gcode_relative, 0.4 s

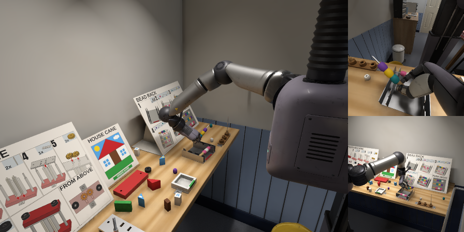R 416 -339 69, -10 -64 -76, -93 33 -16, 1, tips 13 28 104, 14 46 106, 5 38 53, -9 36 47. Base. Camera 148 480 522, 40 -84 -36, -91 -42 -2

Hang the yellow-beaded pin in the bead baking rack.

G91 G1 X-3.3 Y25.5 Z-3.0 A14.1 B-3.4 C4.6 S0.0
